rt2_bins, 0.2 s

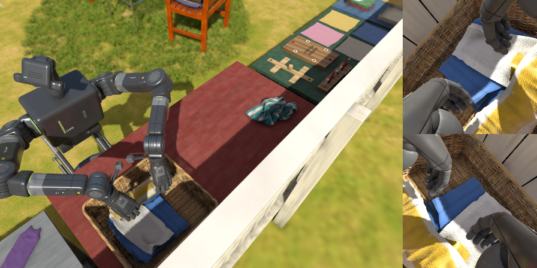R 589 -74 910, -33 0 -94, 88 35 -31, 52, tips 15 13 124, 21 81 125, 4 81 125, -13 81 122, -28 83 109. L 584 78 897, -33 1 -94, -89 33 31, 53, tips 15 -13 124, 21 -81 125, 4 -81 125, -12 -81 122, -28 -83 109. Base. Camera 1099 -190 1951, -42 45 -79, 72 70 2

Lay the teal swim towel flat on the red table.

0 126 128 141 128 112 128 115 128 128 128 128 128 128 128 128 128 128 128 128 128 128 128 127 128 141 127 112 128 115 128 128 128 128 128 128 128 128 128 128 128 128 128 128 128 128 128 128
